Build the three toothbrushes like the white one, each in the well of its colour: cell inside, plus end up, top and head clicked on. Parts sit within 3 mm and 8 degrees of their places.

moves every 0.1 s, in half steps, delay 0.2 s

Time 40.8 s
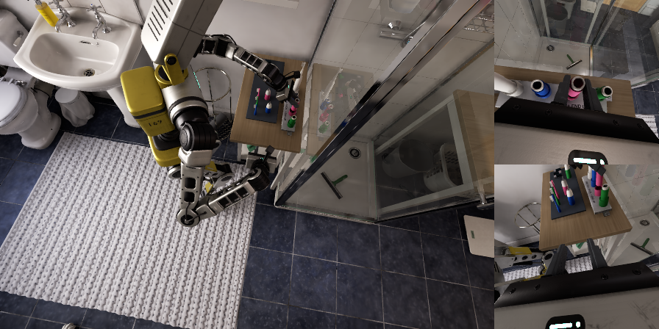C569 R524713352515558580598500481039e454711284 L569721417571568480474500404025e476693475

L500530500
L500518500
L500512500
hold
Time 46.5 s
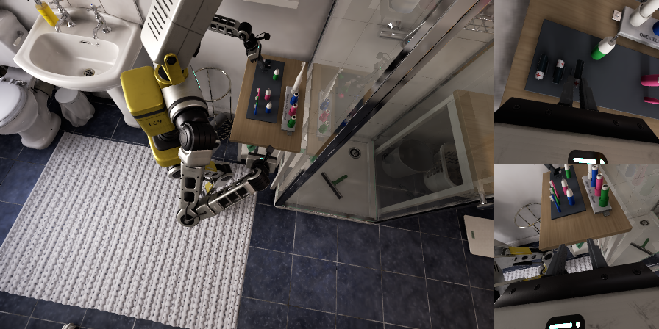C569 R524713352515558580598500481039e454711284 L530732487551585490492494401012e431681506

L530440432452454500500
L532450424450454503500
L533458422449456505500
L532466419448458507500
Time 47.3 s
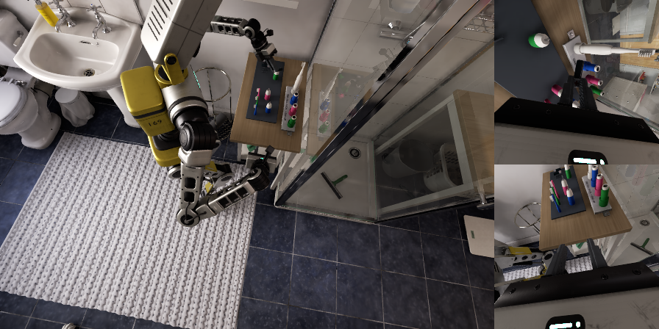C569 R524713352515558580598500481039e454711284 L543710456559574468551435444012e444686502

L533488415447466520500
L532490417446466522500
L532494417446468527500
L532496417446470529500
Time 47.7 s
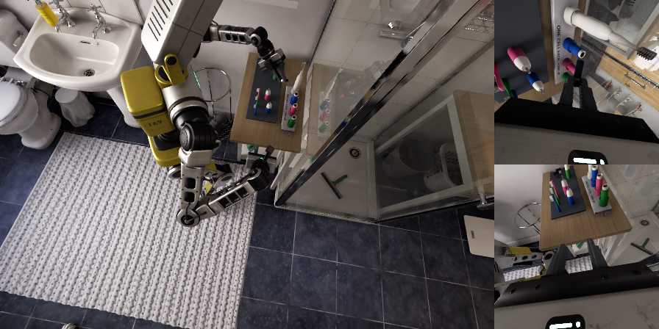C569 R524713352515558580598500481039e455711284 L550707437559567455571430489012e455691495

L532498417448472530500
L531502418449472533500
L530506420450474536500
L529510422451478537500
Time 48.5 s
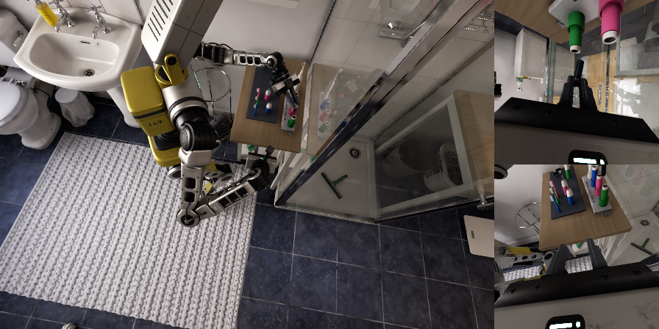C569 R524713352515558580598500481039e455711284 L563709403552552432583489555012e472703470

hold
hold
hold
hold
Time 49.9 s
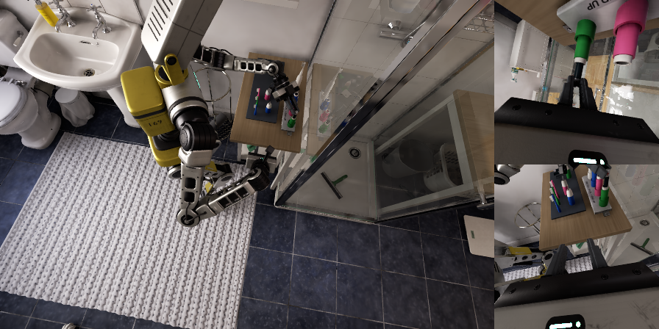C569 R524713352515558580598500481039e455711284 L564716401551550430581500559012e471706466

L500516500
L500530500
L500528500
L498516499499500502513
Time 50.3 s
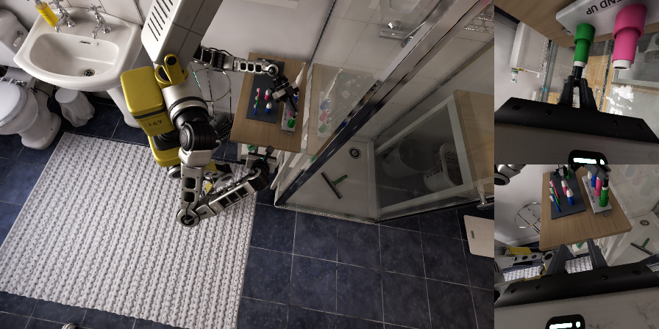C569 R524713352515558580598500481039e455711284 L564718401551550430581500558012e471707465

L498508499
L500502500
hold
L499496502
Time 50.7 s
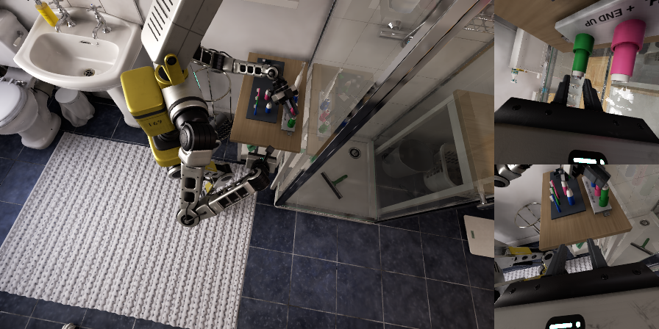C569 R524713352515558580598500481039e455711284 L564722401550550430581500558025e470708464

L494482510
L486466524505502496500
L478460547519508483500
L471464566534514469500
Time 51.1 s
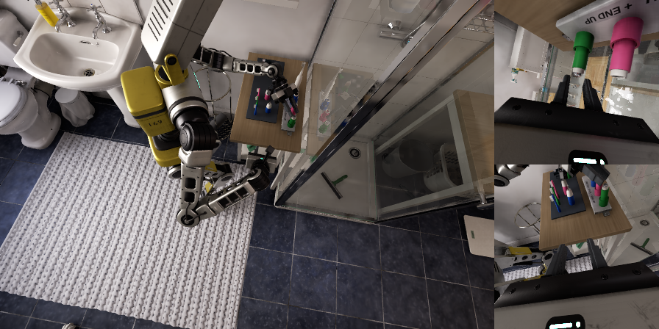C569 R524713352515558580598500481039e455711284 L563719402550550430581500558025e470708465

L470474577542520462500
L469484582545522461500
L470492584549524463500
L472498585550524464500
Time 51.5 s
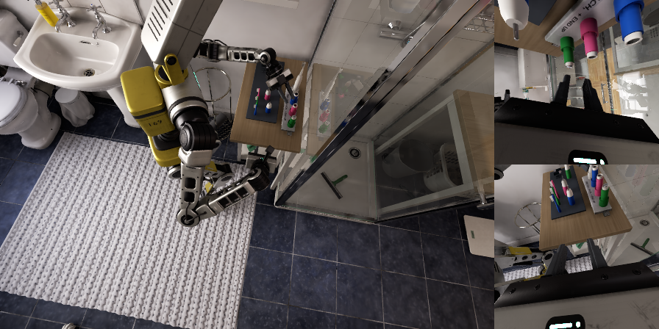C569 R524713352515558580598500481039e455711284 L557712417555555438583466544025e464704477

L474502586549526466500
L471506587550528469500
L470508589553528472500
L470510589553530475500
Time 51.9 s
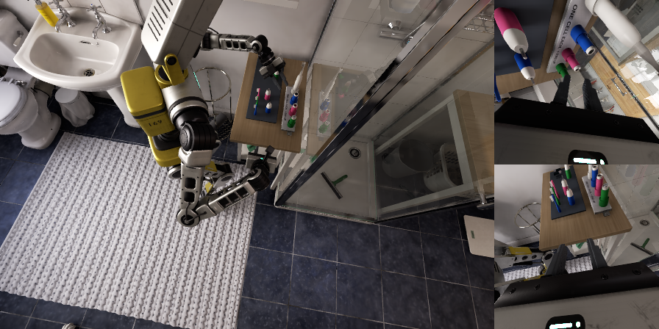C569 R524713352515558580598500481039e455711284 L550712436560561449575434509025e454699490

L473512588552532477500
L473514588551532479500e452462535
L472516590552534481500
L472516590554536482500
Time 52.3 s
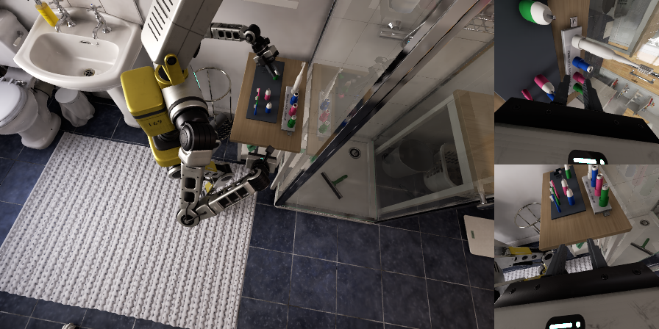C569 R524713352515558580598500481039e455711284 L544714456562568461558426465025e444692499

L470518589555536485500
L469520591553538489500
L471522592553540491500
L472526590552540493500
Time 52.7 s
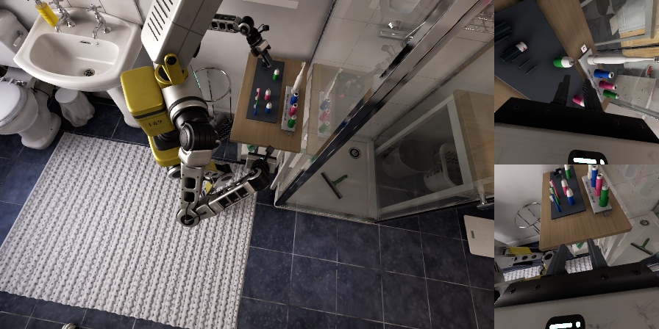C569 R524713352515558580598500481039e454711284 L537718476562573473534444425025e433685505

L470528589551540495500
L471530587549542498500
L477528572542536499500
L483526555532530500500
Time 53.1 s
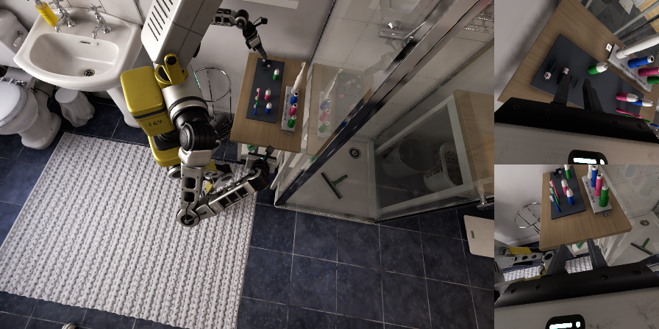C569 R524713352515558580598500481039e454711284 L531723496559579484505477403025e426680507

L487522534522520501500
L495516518513512501500
L499508506
hold
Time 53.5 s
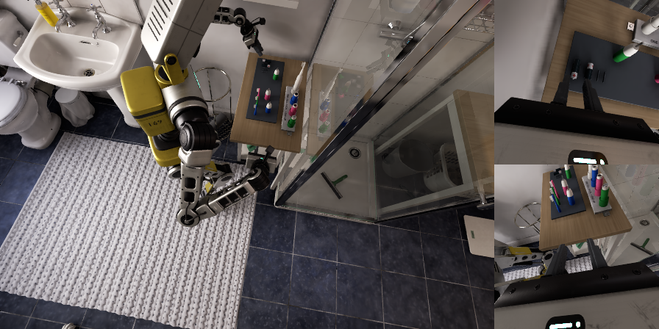C569 R524713352515558580598500481039e454711284 L527729506557582490485499401025e424678507

L500500500
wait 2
L505512499
L513526498
L518538497
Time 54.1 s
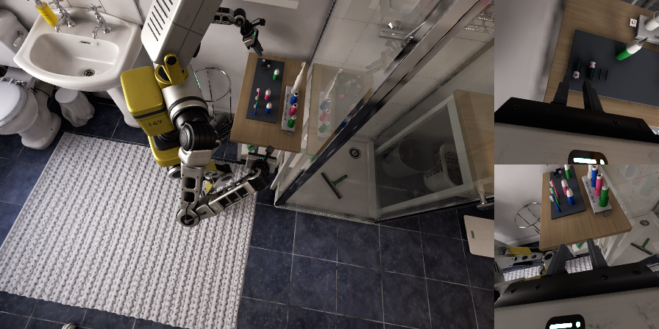C569 R524713352515558580598500481039e454711284 L527730507557582491484500401025e424679507

L521542496
L519536495
L513524498
L507512500
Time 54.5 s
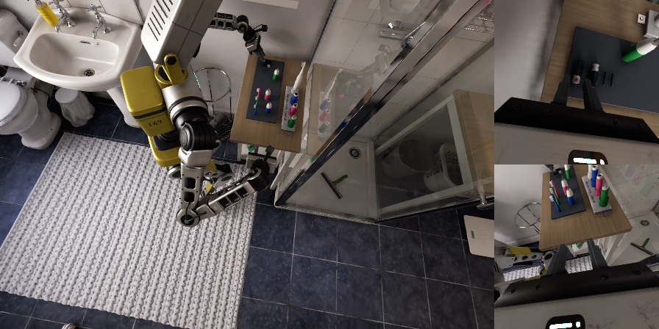C569 R524713352515558580598500481039e454711284 L531738506556582490484500401025e428683506

L504506500
L502504501
hold
hold
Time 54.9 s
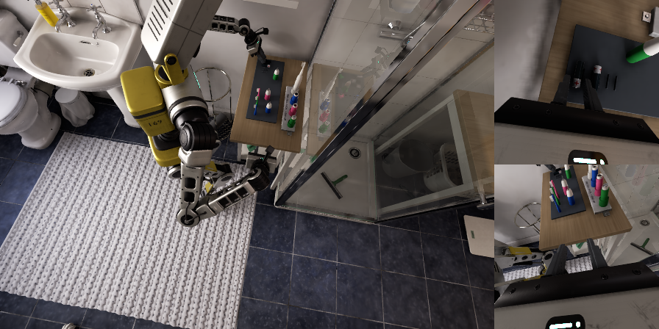C569 R524713352515558580598500481039e454711284 L533741506557582491484500401025e430685505

L500498500500500500475
hold
hold
L500500500
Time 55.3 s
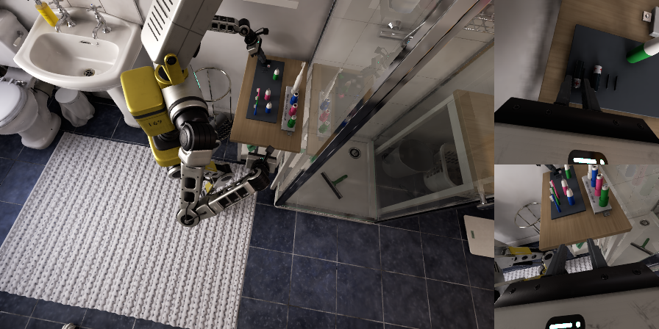C569 R524713352515558580598500481039e454711284 L533741506557582491484500401013e430685505

hold
hold
L500484500
L501466498503502499500
L503454490509516496500
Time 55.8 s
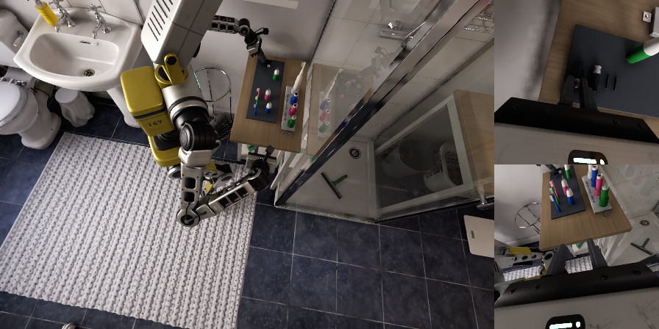C569 R524713352515558580598500481039e454711284 L533741506557582491484500401013e430685505

L506450481520534493500
L511448472529546489500
L514452464535554488500
L516458456536556486500
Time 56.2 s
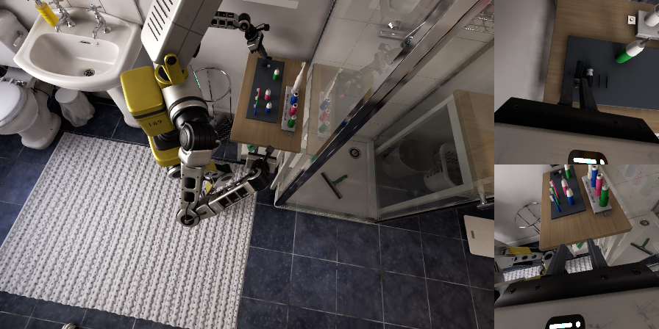C569 R524713352515558580598500481039e454711284 L534732504558581490472508404013e430682506

L519464451537556484500
L521466447537556484500
L519470446539556483500
L520472445539556483500
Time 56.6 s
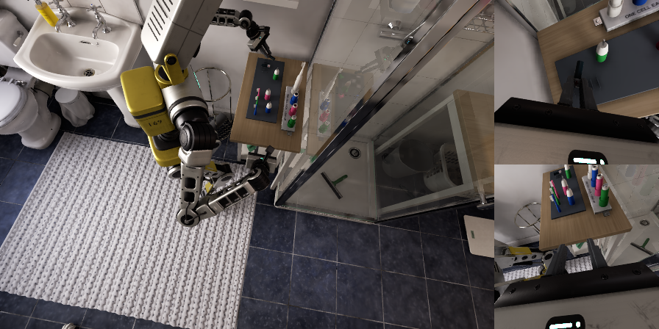C569 R524713352515558580598500481039e454711284 L537722495562578487439537430013e431680507

L522476446539554483500
L525478445540554482500
L524480442540554482500
L524480442541552480500
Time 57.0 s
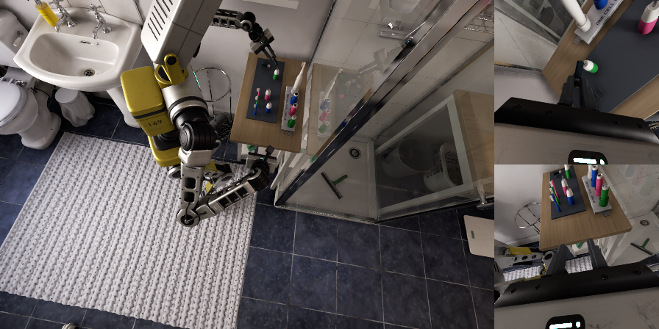C569 R524713352515558580598500481039e454711284 L542716483565574483424560475013e435680506

L524484442541552480500
L526486443541552480500
L526488443542550478500
L527488444543550476500
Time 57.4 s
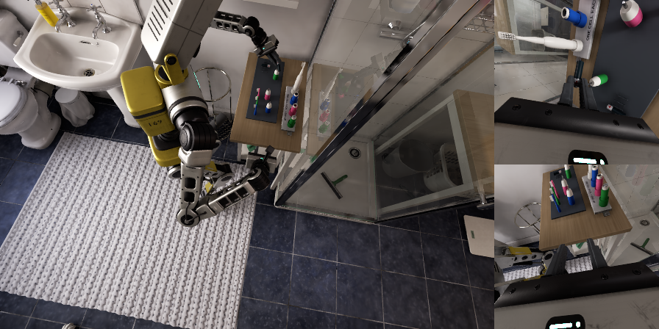C569 R524713352515558580598500481039e454711284 L547712470568570479435571526013e441680505

L528490442543550476500e538492490
L530492443545548477500
L532494444545548477500
L532498444543548476500
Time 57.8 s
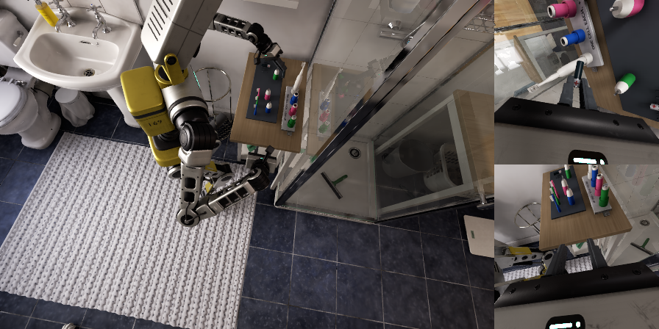C569 R524713352515558580598500481039e454711284 L553709457571566475466564569013e449680502

L533502447544546475500
L536504449545546473500
L538506453544544475500
L535510463538538478500
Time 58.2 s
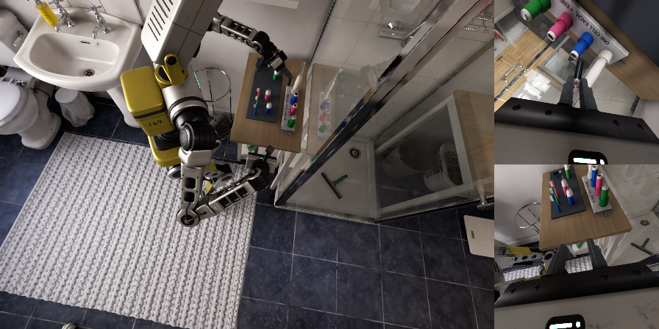C569 R524713352515558580598500481039e454711284 L560709445573562471505538592013e459679499

L529512473530530480500
L520510486520518486500
L513506494511510493500
hold
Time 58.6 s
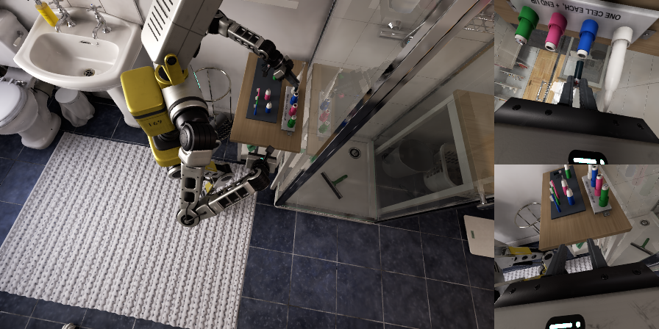C569 R524713352515558580598500481039e454711284 L568711436574558467537507593013e466678494

L500500500503502499500
hold
hold
hold
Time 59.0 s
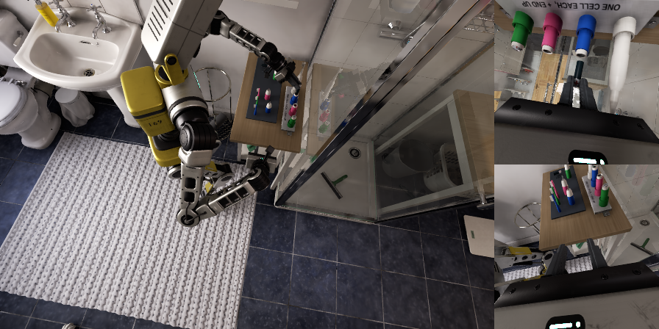C569 R524713352515558580598500481039e454711284 L569712435575557466541500591013e468678493

L500504500
L500512500
L500516500
L500516500
L500514500
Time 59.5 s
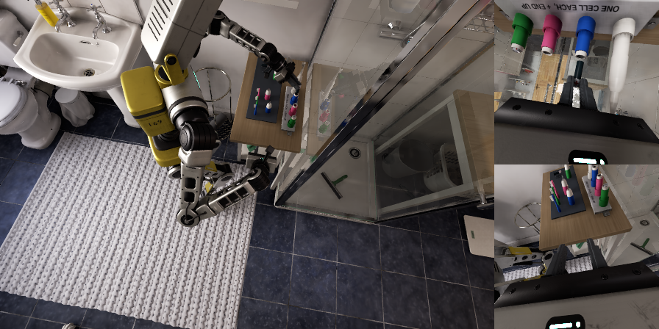C569 R524713352515558580598500481039e454711284 L569713435575557466541500591013e468678493

L500512500
hold
hold
L501500498
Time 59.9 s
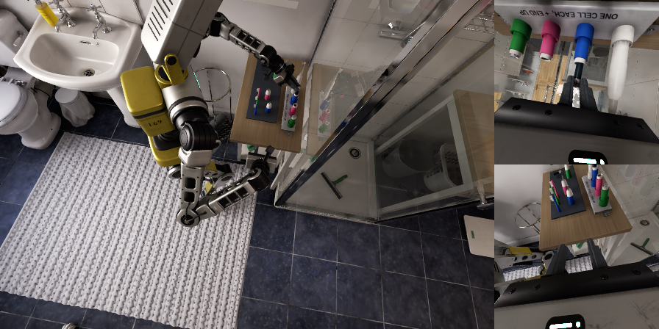C569 R524713352515558580598500481039e454711284 L569716435575557466541500591013e467680493

hold
L500500500
L499504502
L500518500
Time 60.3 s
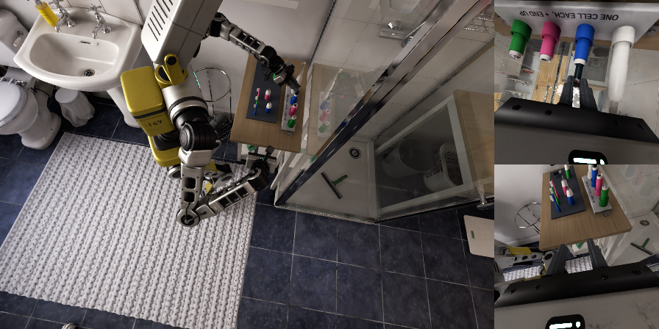C569 R524713352515558580598500481039e454711284 L569716435575557466541500591013e468680492

L500530500
L498526499
L498514499500500500513
L500506500
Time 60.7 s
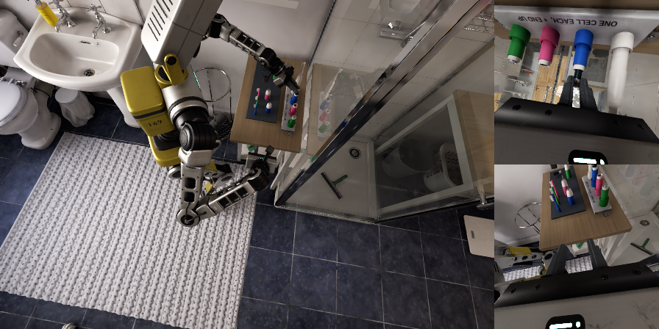C569 R524713352515558580598500481039e454711284 L569720435575558466541500591013e467681492

hold
hold
L496496502
L481486510
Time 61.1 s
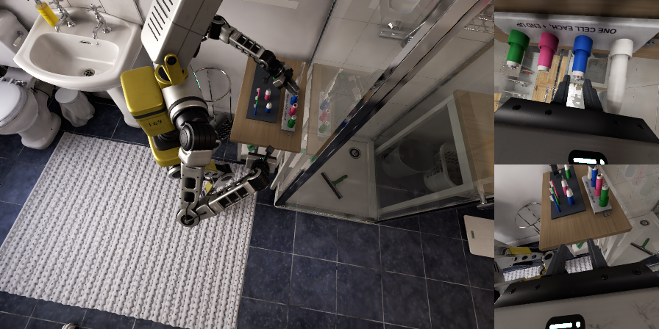C569 R524713352515558580598500481039e454711284 L569722435575557466541500591026e467682492

L467478518495496501500
L467480522481480510500
L474488522465464517503
L479492520459456520500
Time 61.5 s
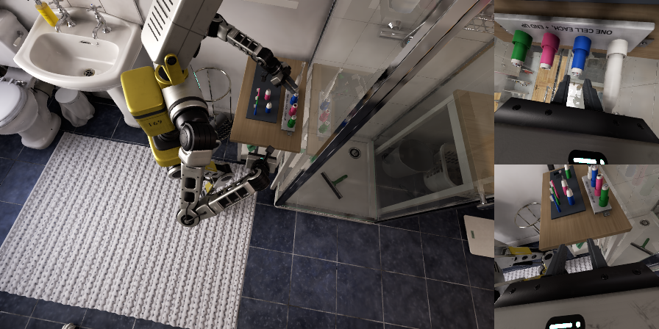C569 R524713352515558580598500481039e454711284 L565719437575557466540501592026e464681495

L481492521457452519500
L483492522455452518500
L483494522453452517500
L484496523454452515500
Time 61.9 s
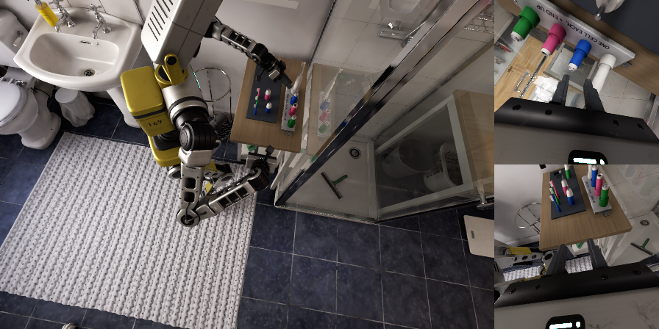C569 R524713352515558580598500481039e454711284 L560716442576559473508532594029e458686496

L484496523455452514503
L483496525455452514500
L483498525454450513500
L483498525455450511500
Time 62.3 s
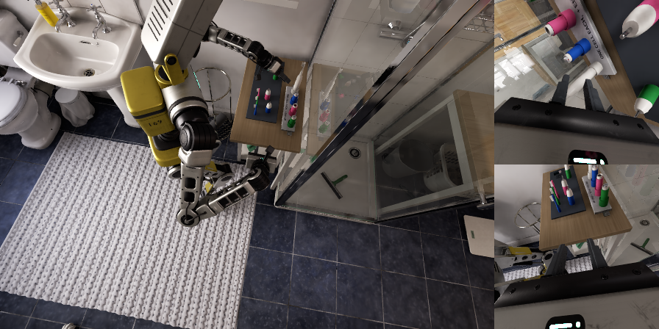C569 R524713352515558580598500481039e454711284 L556715447577560481471561573032e453691496

L484498523453452510503
L484498523453452510500
L483500525454450508500
L483500525455450506500
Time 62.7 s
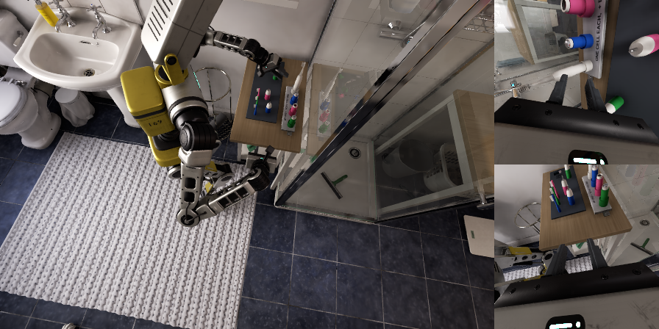C569 R524713352515558580598500481039e454711284 L553715453578562488444577532035e449696494

L485500526455450506500
L486500524454450504500
L485502526454450504504
L483502525455450502500e486530476
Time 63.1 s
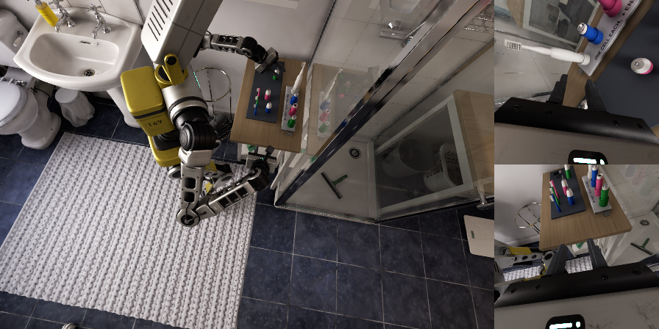C569 R524713352515558580598500481039e454711284 L549714459577564496437575481035e445701492

L485502526455450502500e488532472
L485504526456448500500
L486506524456448500500
L486506524455450498500
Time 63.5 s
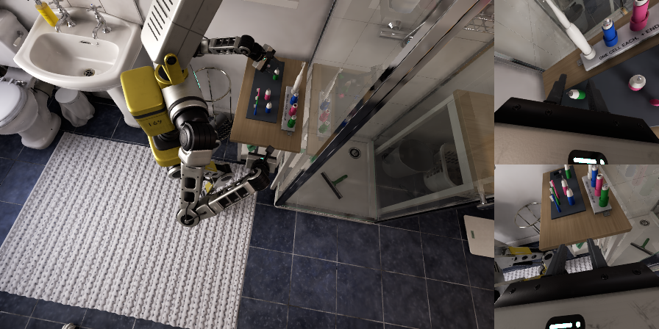C569 R524713352515558580598500481039e454711284 L546715464576565503452559435039e442708487

L485508526455448498504
L486510524456448496500
L490512522459450495500
L491514516465458496500
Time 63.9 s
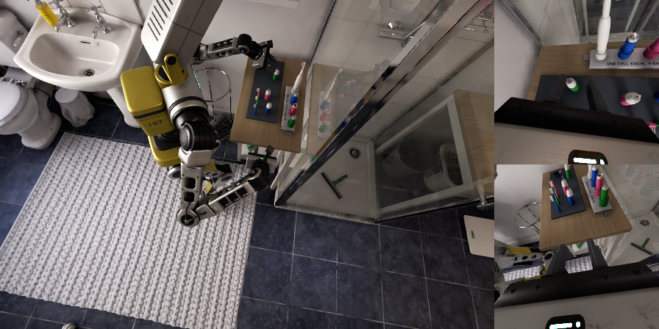C569 R524713352515558580598500481039e454711284 L542716470574566510484531406043e440714480

L494514510472468496500
L497510505483478497500
L499506502491488500500
L499502502496494500500
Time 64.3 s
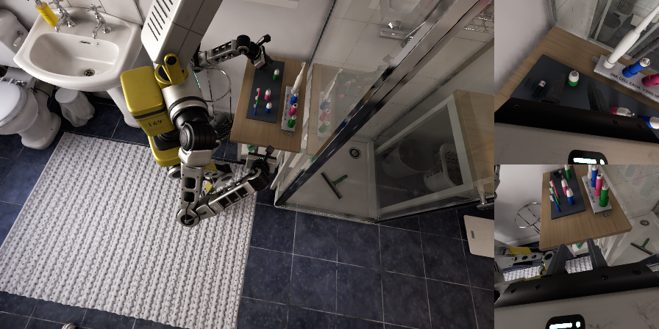C569 R524713352515558580598500481039e454711284 L540719474572567515516505401043e439719473

hold
L500500500
hold
hold
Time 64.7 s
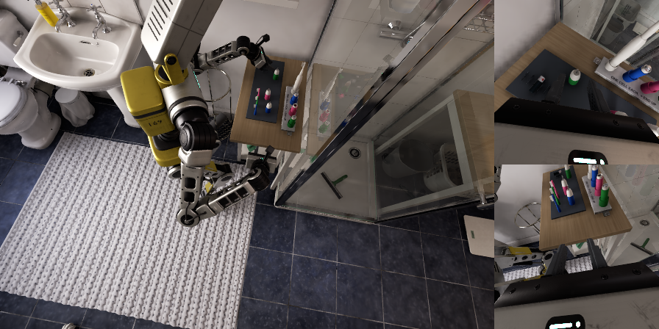C569 R524713352515558580598500481039e454711284 L540720474572568517523500403043e439720471

L511520501
L522542506e496498507
L527554506e496490519
L528554507e499486522
L527552506e502488520
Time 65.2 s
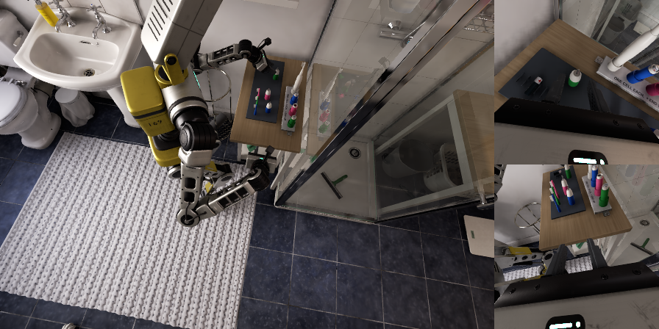C569 R524713352515558580598500481039e454711284 L543726475572568517522500403043e439720472

L522546506e503488518
L516534504e504490514
L511522504e504492509
L506514501e501496505
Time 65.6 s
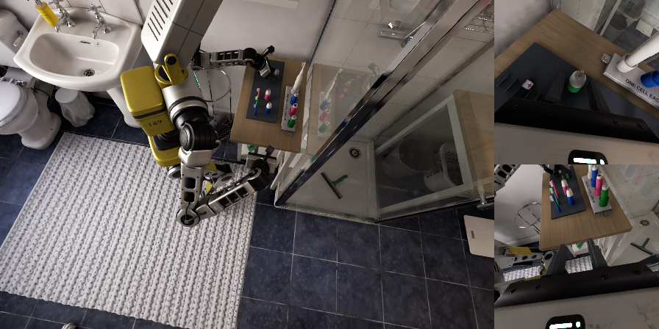C569 R524713352515558580598500481039e454711284 L549737476572568517522500403043e440717476

L504508500e501498503
hold
hold
L500500500500500500460
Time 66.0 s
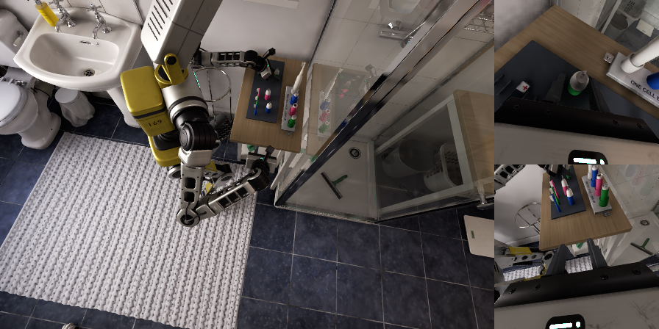C569 R524713352515558580598500481039e454711284 L550740477572568516522500403043e440716477

L500500500500500500460
L500500500500500500473
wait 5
L500484496
L502468488
